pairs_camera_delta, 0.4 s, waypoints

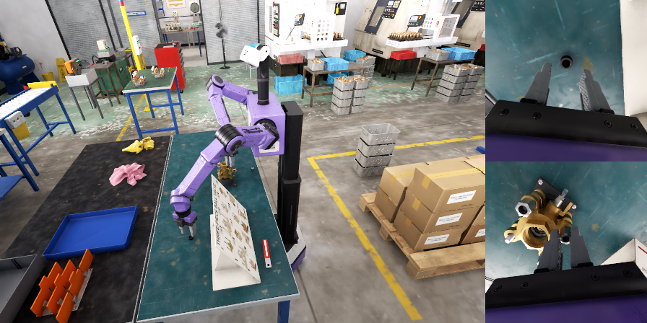R -71 13 1474, 6 83 55, 80 29 -52, 16. L -254 330 1205, 6 83 55, 93 16 -34, 44. Base. Camera 982, -6 -83 -55

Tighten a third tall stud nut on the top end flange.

R: position x=-1 y=+0 z=-1 rotation rx=+0.5 ry=+7.0 rz=+4.7 grip=-16 | L: position x=-1 y=+1 z=+0 | base forward=+0 left=+0 turn_left=+0.0
